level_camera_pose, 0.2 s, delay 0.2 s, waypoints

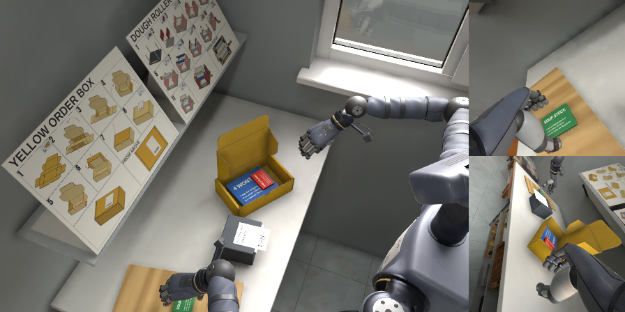R 273 1188 1033, -23 96 15, -82 -11 -56, 32, tips 15 23 124, 21 70 125, 4 70 126, -13 71 122, -27 73 109. L -141 1229 537, -3 100 0, 99 3 -16, 72, tips 15 -3 124, 21 -90 125, 4 -91 125, -13 -91 122, -27 -91 109. Base. Camera 1286, 0 76 65, 100 0 0
R568797508477596515418489444032t500500500i500500500m500500500r500500500l500500500 L465807384497600500599503484072t500500500i500500500m500500500r500500500l500500500 B500500500

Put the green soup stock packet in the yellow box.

Rl500499500 L464815385497600500598503482072t500499500l500498500
